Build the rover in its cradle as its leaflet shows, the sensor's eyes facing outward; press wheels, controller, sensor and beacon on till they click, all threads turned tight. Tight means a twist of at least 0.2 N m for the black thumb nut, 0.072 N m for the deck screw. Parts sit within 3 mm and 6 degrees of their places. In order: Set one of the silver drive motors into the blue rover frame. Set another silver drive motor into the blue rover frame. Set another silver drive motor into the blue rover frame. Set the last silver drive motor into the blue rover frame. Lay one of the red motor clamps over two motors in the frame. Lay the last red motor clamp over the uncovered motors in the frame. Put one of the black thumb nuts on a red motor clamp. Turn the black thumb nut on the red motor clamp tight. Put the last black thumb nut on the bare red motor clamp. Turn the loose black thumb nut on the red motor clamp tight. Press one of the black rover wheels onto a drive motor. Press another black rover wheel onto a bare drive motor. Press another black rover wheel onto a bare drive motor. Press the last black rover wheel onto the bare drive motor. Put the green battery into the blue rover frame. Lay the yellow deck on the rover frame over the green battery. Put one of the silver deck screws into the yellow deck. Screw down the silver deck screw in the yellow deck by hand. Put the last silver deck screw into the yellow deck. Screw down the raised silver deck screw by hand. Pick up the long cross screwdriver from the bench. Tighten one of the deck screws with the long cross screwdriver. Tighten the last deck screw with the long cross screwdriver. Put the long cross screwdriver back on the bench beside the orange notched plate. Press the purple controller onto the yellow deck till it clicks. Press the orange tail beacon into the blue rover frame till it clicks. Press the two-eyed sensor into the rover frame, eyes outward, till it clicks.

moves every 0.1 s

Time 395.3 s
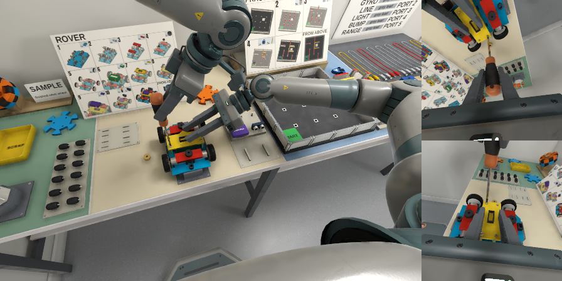C553 R482620346415546474471500596034e619577335 L471587338443582503495500400032e440491308

R488509495
R491506496
R493504497
hold
hold
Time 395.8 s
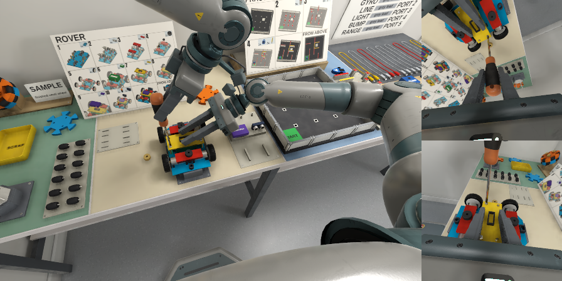C553 R480622345415546474471500596034e617579336 L471587338443582503495500400032e440491308

hold
R499499499501500499466
hold
hold
R499499498500500500500
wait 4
R499498498
hold
R500498499
hold
R501498499
hold
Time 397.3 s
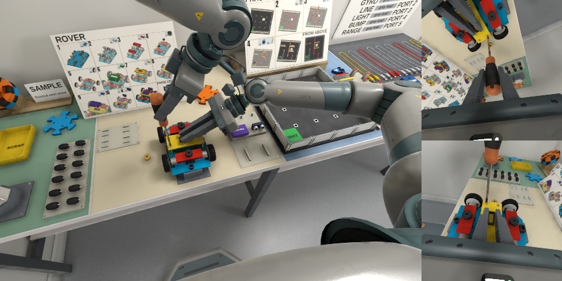C553 R480623345416547474471500596016e617579336 L471587338443582503495500400032e440491308

R502498499
R501499499501500499500
R501500499501500498500
R500500499
R499501499501500497500
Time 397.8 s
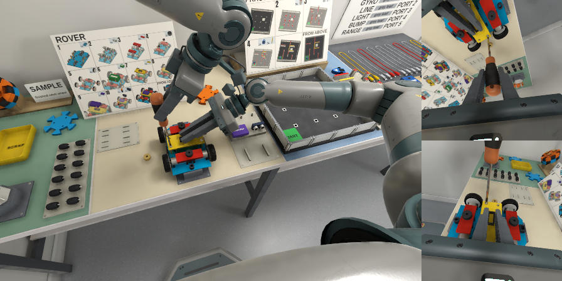C553 R480623345416548475471500596016e617578336 L471587338443582503495500400032e440491308

hold
R499502499501500497500
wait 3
R500501499
hold
R500499499
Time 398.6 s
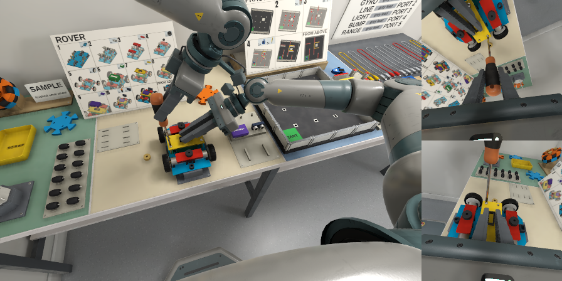C553 R480623345417549475471500596016e616577337 L471587338443582503495500400032e440491308

hold
R501498499
R502498499
hold
R502497499
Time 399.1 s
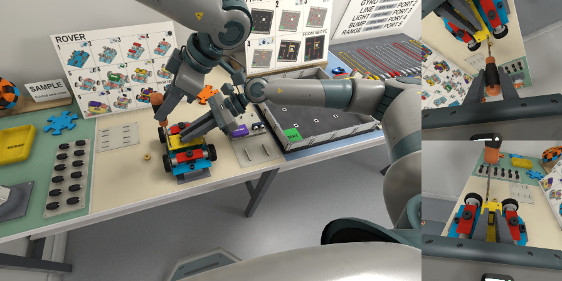C553 R480623345417550475471500596016e617577337 L471587338443582503495500400032e440491308

R502497500
hold
R502498500
hold
R502499499
R502500499
R502501499
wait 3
R501501499
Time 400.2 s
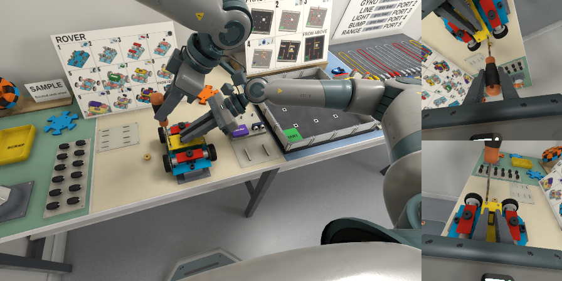C553 R480623345417550475471500596016e617577337 L471587338443582503495500400032e440491308

hold
hold
R500500499
R500500499
R500500499
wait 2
L498500499500499499500
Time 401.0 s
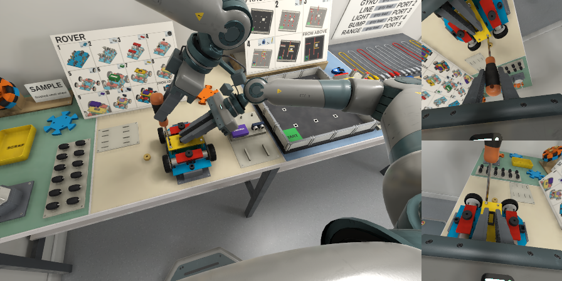C553 R480623345417550475471500596016e616577338 L471587338443582503495500400032e440491308

L498502499
L498503499
L499504499500500499500
L499505499
L499506499
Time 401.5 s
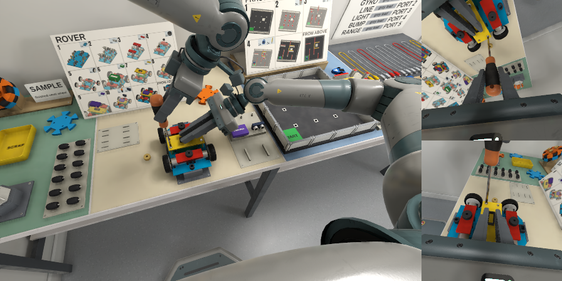C553 R480623345417550475471500596016e616577337 L471588338444583502495500400032e439492309

L499505499
hold
hold
L499504499500504499500
L499504499500508499500
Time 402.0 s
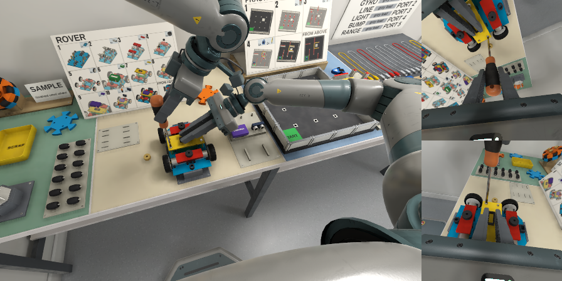C553 R480623345417550475471500596016e616577338 L470589338443582503495500400032e439492309

L499504499500513499500
L499504499500516499500
L499504499500517499500
L499504500499518499500
L499504500499518499500
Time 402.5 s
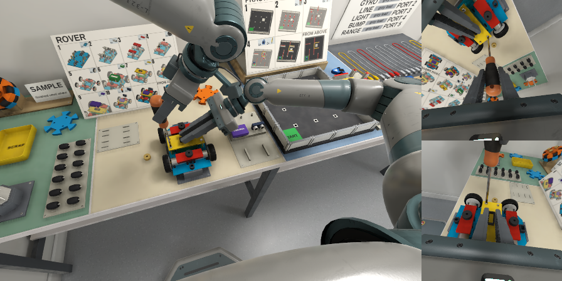C553 R480623345417550475471500596016e616577338 L470589338445582515474500403032e437490308

L500504500499519500500
L500504499499521500500
L500504499499523499500e487497496
L499504499499524499500
L499504499499523499500
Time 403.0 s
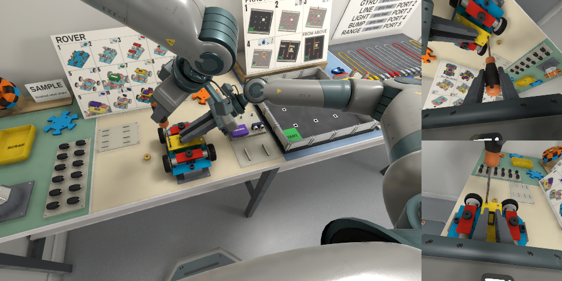C553 R480623345417550475471500596016e616577338 L471589339452582530447500415032e432488306

L500504499499517499500
hold
hold
hold
hold
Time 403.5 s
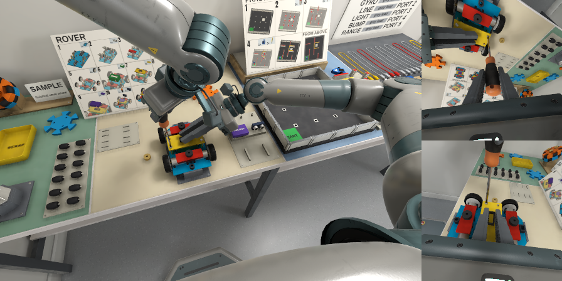C553 R480623345417550475471500596016e616577338 L471589339456582537435500424032e429487305

L499504499499506499500
L499504499499512499500
L499504499499518499500
L499504499499522499500
L500504499499524500500
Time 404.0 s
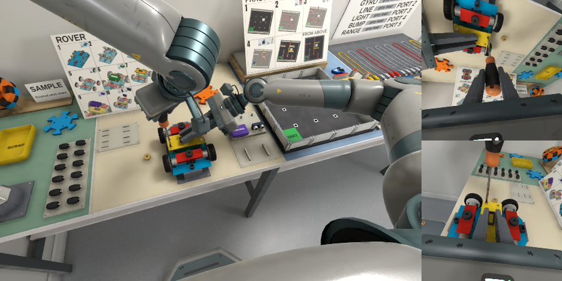C553 R480623345417550475471500596016e616577338 L471589339463582544424500436032e425487304

L500504499499525500500e474503495
L500504499499525500500e473503494
L500504499499525500500e470504493
L500503499499525500500e468506493
L500503498499524500500
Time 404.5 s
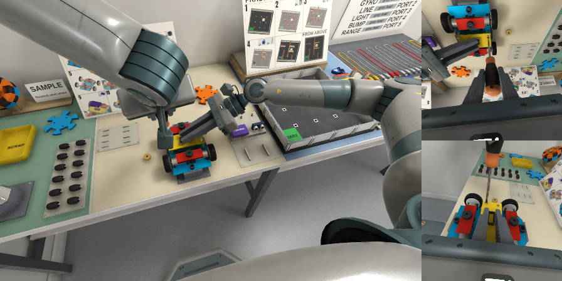C553 R480623345417550475471500596016e616577338 L471589339480582554406500466032e414487300

L500503499498523500500
L500503499498520500500
L500503498498514500500
L500503498499508500500
hold
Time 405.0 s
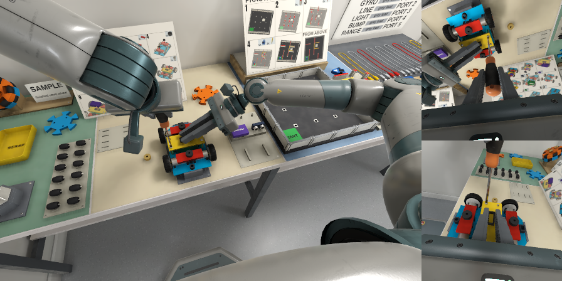C553 R480623345417550475471500596016e616577338 L471589339494582557401500489032e404489297

hold
hold
L499503498499507500500
L499503498499513500500
L499503498499519500500
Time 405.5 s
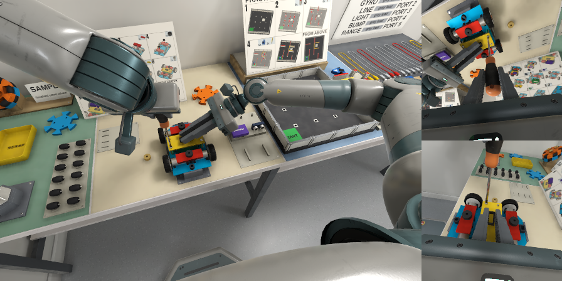C553 R480623345417550475471500596016e616577338 L471589339499582557400500497032e401490296

L500503498499522500500e469508487
L500503498499524501500
L500503498499525501500
L500503498499526501500
L500503498499525501500
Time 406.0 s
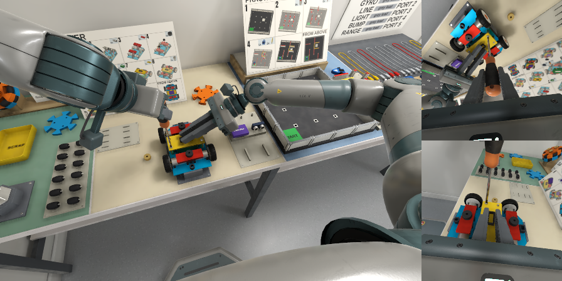C553 R480623345417550475471500596016e616577338 L472589339517582555405500530032e388493290

L500503498499518501500
hold
hold
hold
L500503498499502501500
hold
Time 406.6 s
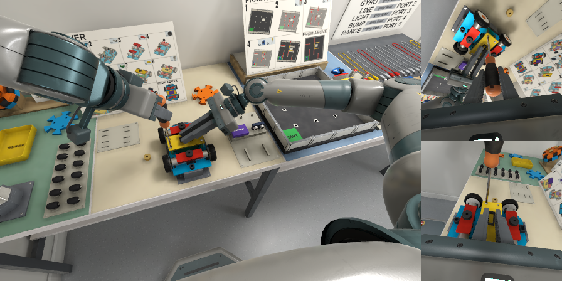C553 R480623345417550475471500596016e616577338 L472589339523582553409500540032e383494287

hold
hold
L499503498499508501500
L499503498499515501500
L499504498499520501500e487500488
L499504498499521501500
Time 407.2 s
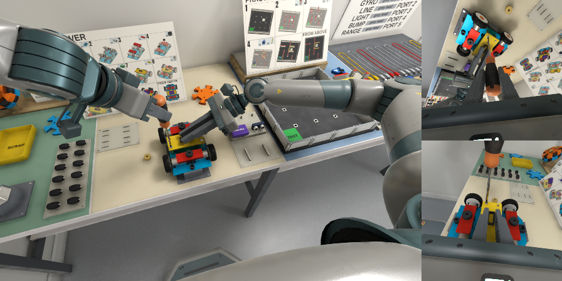C553 R480623345417550475471500596016e616577338 L472589339530582549415500553032e380495285

L500503498499516501500
hold
hold
hold
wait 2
L499503498499498502500
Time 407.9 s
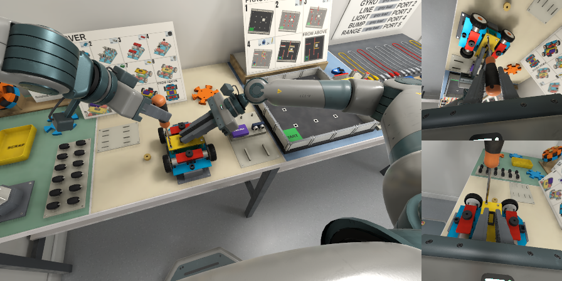C553 R480623345417550475471500596016e616577338 L472589339535582545421500561032e378494282

L499502498499494501500
L499501498499492501500
L499500499499492501500
L499498499
L500496498499497501500
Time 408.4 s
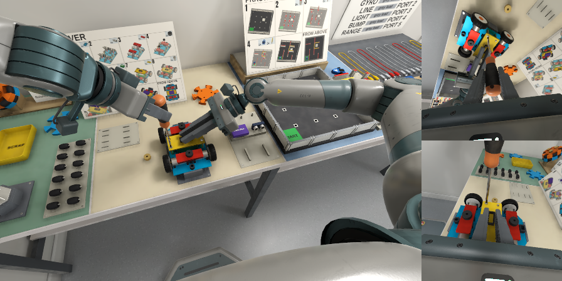C553 R480623345417550475471500596016e616577337 L472589339531582548416500555032e380494283

L499493498
L500490498
L500486499
L500485499
L500487499
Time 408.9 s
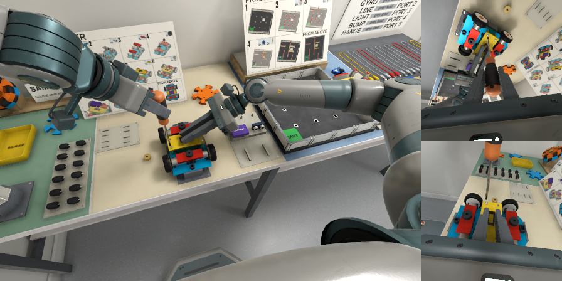C553 R480623345417550475471500596016e617577337 L472585339530583547416499554032e381491281

hold
hold
hold
hold
hold
R499499499500500500510
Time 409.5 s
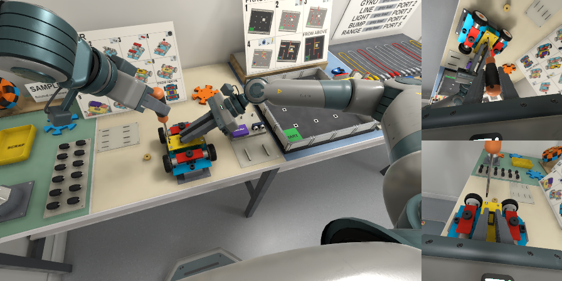C553 R480623345417550475471500596016e617577337 L472583339530583547416499554032e381489280

hold
hold
hold
R500498499
R501496499
R503494500 L500499500500499499500
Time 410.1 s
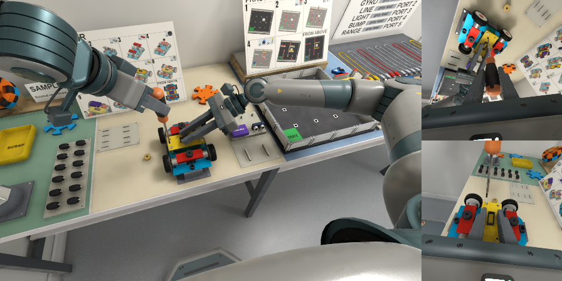C553 R480623345417550475471500596026e617577337 L472583339530583547416499554032e381489280

R507489501 L501500503498496496500
R511484502 L502502508495491492500e497509505
R516479503 L505506518490481483500e493520510
R520475504 L507510527484472475500e490531515
R527472507 L510516535479464468500e488543520
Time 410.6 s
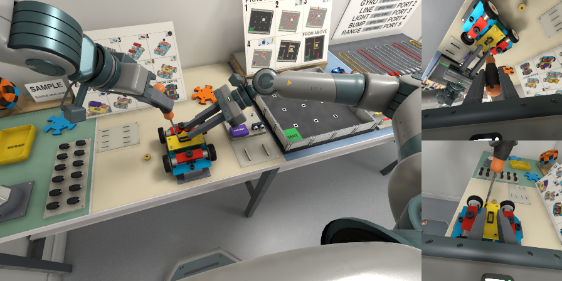C553 R486616347417550475471500596026e621574336 L474586345536582544408523532032e379494283

R535469509 L510522540475460465500e489551523
R546471512 L511530543471457464500e491558526
R556474515 L511536544469457464500e495562527
R565479517 L512541544466457464500e500564528
R571482519 L512545544464458465500
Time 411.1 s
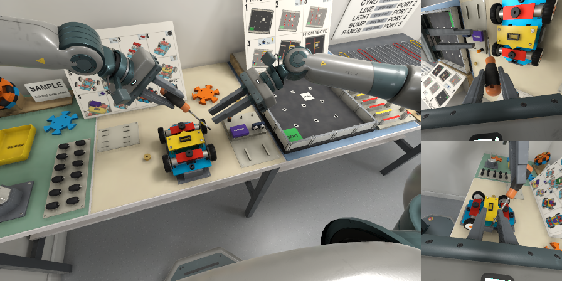C553 R507605353417550475471500596026e634567326 L478599363552577536433564461032e376516293

R574483520 L511547544462459466500
R574484519 L511547544460460468500
R570485518e524485473 L510547544458461469500
R564485516e519485478 L511547543457462471500
R551488513 L510547540458465473500
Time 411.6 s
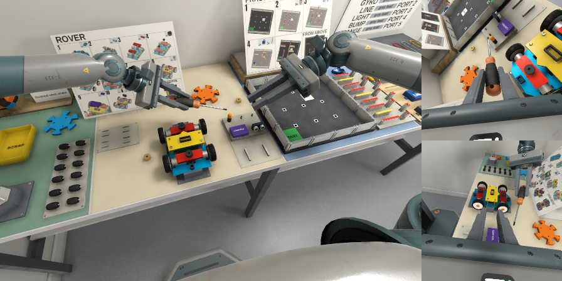C553 R535599361417550475471500596026e646561313 L482619381568569526497539408032e380546302

R536491509 L510546536461469476500
R520495504 L507542527469476482500
L505538518478484487500
L503530509488491493500
L501523503
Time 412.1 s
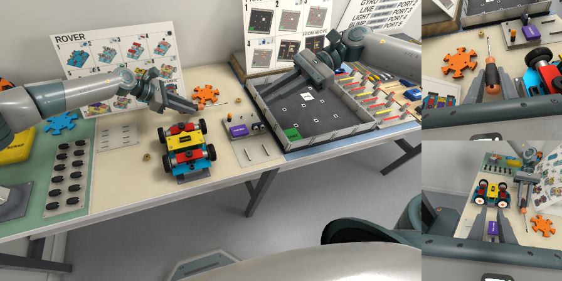C553 R543598363417550475471500596026e648558310 L485635391575562522528501404032e390567307

R499499499 L500517500
L500514499
L500510499
L500506499
hold
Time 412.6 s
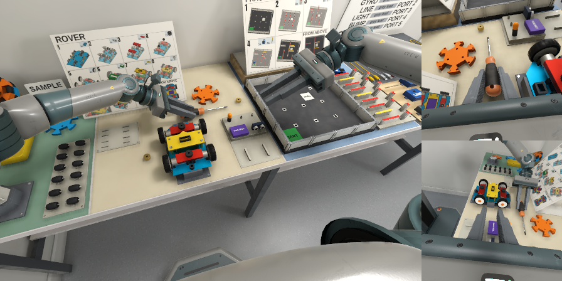C553 R543598363417550475471500596026e648558311 L485641391575562522529500404032e392572307

hold
L499499499
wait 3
L500499499500500500514
hold
hold
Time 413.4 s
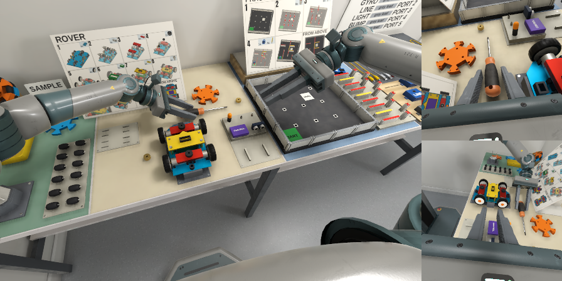C553 R543598363417550475471500596026e648559311 L485641391575562522528500404046e392572307

hold
R496500498501500498500 L499497498
R491503498502500496500 L499494498
R481509497503500491523 L499489498
R469515497504500484500 L500482499
R458521496506500478500 L497476497
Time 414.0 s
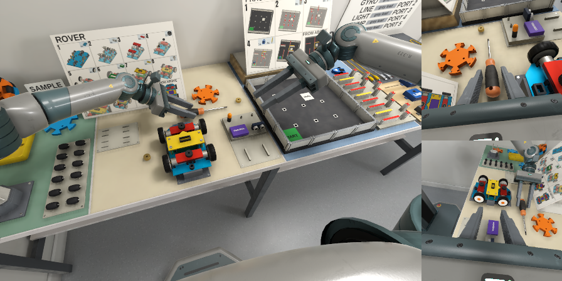C553 R538601363422557476471500596048e646559314 L485638391575562522528500404046e391570307

R450525496508501474500 L491471493
R446526496509501472500 L479469487e477477490
R445526495509501471500e442491557 L466467478e465475481
R446525496509501471500 L455467471e458476474
R449523496509501472500 L446467465e451478464
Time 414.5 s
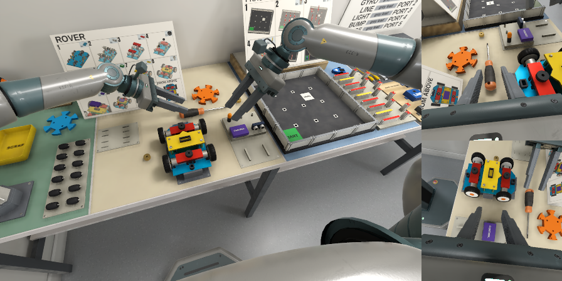C553 R517612361449585484471501596049e627557334 L476626385575562523529500404046e380561301

R457520497508501476500 L442467462e451479460
R468514497506501482500 L441467461
R481508498504500489500 L441467460
R491503499 L441467461
R497501499501500498500 L440467461
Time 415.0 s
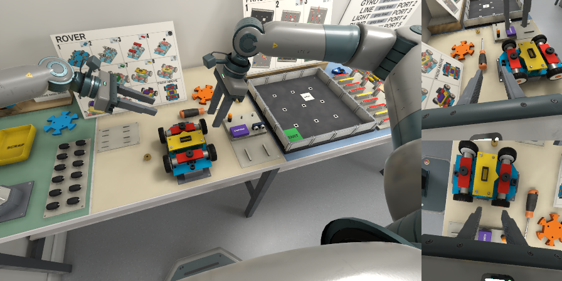C553 R505618360471595491472500596049e608553347 L453613370575562523529500404046e361552283

R499500499 L440467461
L441469462e469488450
L445470464e473489453
L453474469e480491460
L465481477e487495472
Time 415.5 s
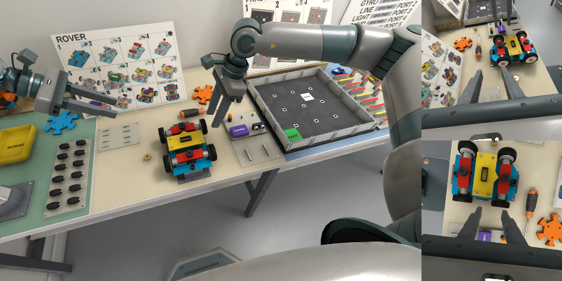C553 R504618360471595492472500596049e607554348 L430601356575562523529501404046e348547262

L479488485e493497484
L490493492e498498495
hold
hold
hold
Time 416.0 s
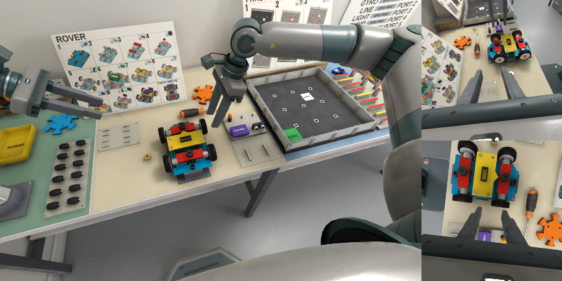C553 R504618360471595492472500596049e607554347 L424598352575562522528500404046e346546257

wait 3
R502500499 L502499499
hold
hold
R501499499
hold
hold
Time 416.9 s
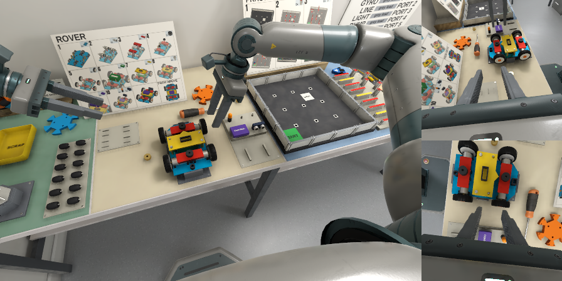C553 R505618360471595492472500596049e607554347 L424598352575562522528500404046e346546257

B503501500
B511505500
B523510500
B535514500
B543517500
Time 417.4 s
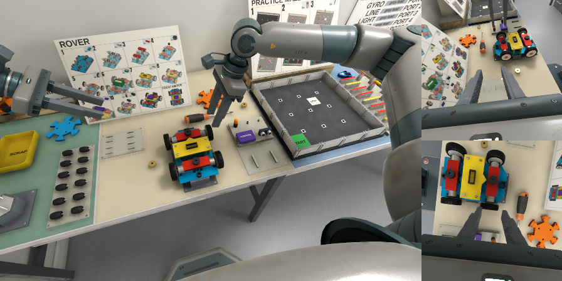C553 R504618361471595492472500596049e608554346 L424598353575562523529500404046e347546256

B547519499
B546519499
B542517500
B534514500
B524510500
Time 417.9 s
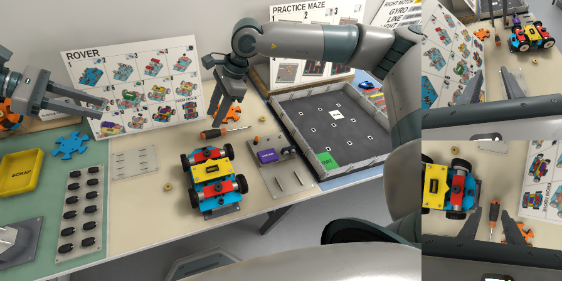C553 R505618360472596492472500596049e609553345 L425598351575562522528500404046e348546255

B511505500
hold
hold
hold
hold
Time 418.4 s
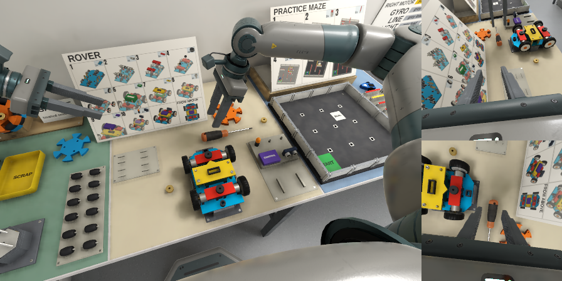C553 R505618361471595492472500596049e607554348 L424598352575562523528500404046e345546257

hold
hold
hold
hold
L501499499
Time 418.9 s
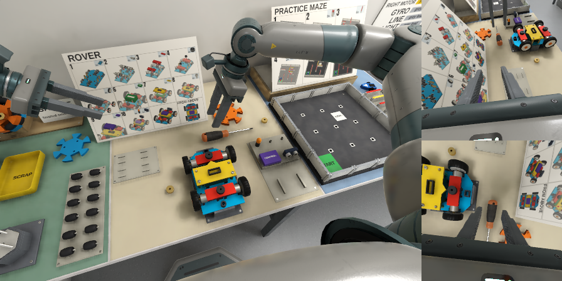C553 R505618360471595492472500596049e607554347 L424598352575562522528500404046e346546257

hold
hold
hold
R501505499
R501512499
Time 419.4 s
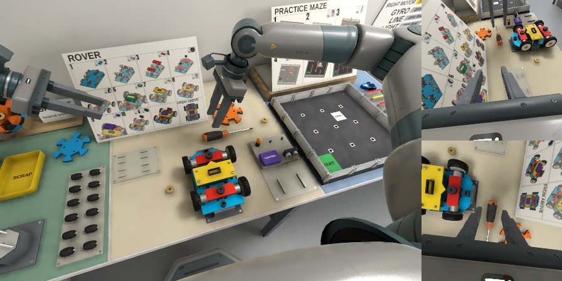C553 R505619360471595492472500596049e607554347 L424598352575562522528500404046e346546257

R500526500
R500537501
R500544501
R500545501
R500540500
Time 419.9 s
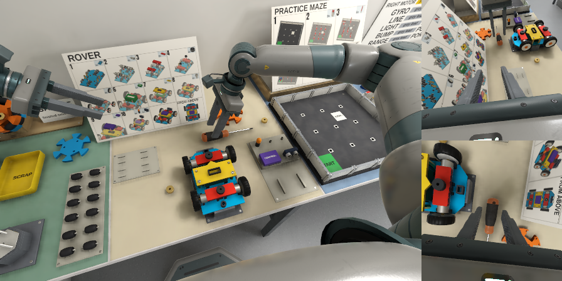C553 R504634361472595491472500596049e606561347 L424598352575562522528500404046e346546257

R500532500
R501523500
R501515500
hold
hold
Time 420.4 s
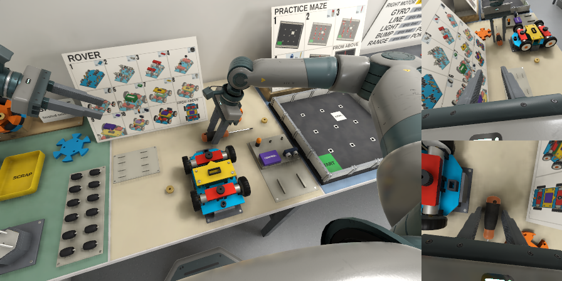C553 R504642361471595492472500596049e606567346 L424598352575562522528500404046e346546257

R500500499500499500500
R500499498500499500460
R500499499500500500460
R501499499500500500463
hold
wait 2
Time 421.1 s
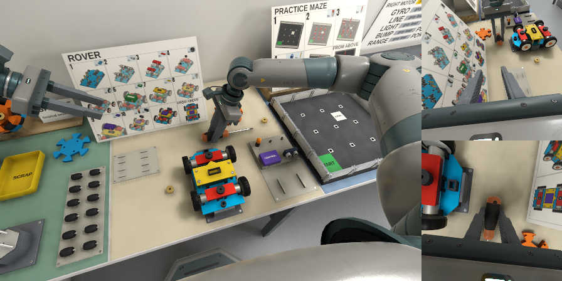C553 R504643361471595491471500596032e606567346 L424598352575562522528500404046e346546257

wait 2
R500497499
R500493499
R500486499e499492502
R501478500e499486503
R503467504
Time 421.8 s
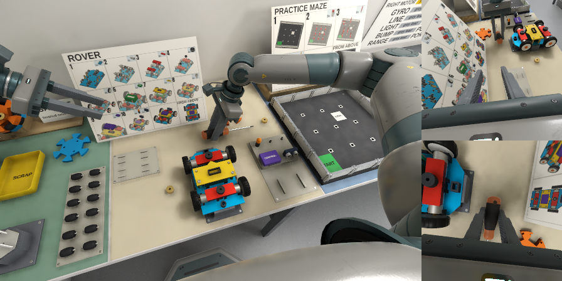C553 R504638361471595492471500596032e606565347 L424598352575562522528500404046e346546257

R505459511
R508455526
R510456540500501500500
R510462555
R510470565
